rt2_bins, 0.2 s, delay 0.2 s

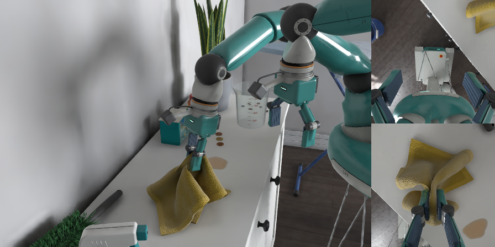R 669 -137 947, 24 3 -97, 13 -99 0, 10. L 519 29 1060, 0 0 -100, 0 -100 0, 96. Camera 1015 593 1438, -37 -82 -43, -90 43 -3

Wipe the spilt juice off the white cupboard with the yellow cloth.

0 122 121 127 129 130 123 240 128 128 128 128 128 128 0
